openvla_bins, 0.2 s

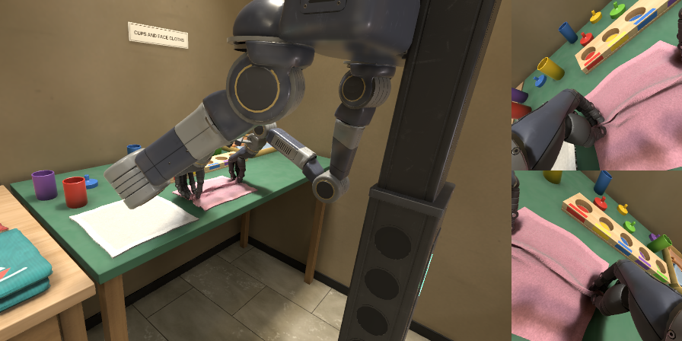R -71 37 1094, -3 97 23, -77 -17 62, 0, tips 12 43 122, 22 55 127, 4 61 124, -13 53 122, -28 55 109. L -203 77 946, 3 95 30, 77 17 -62, 6, tips 16 -34 125, 21 -54 126, 4 -56 125, -13 -49 122, -28 -51 109. Base. Camera 417, 7 -94 -33

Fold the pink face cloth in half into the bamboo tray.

128 126 127 128 128 128 0 127 124 130 128 130 129 127 129 128 128 128 128 128 128 128 128 127 127 129 128 129 0 128 129 128 128 127 129 128 127 129 128 128 128 128 128 128 128 128 128
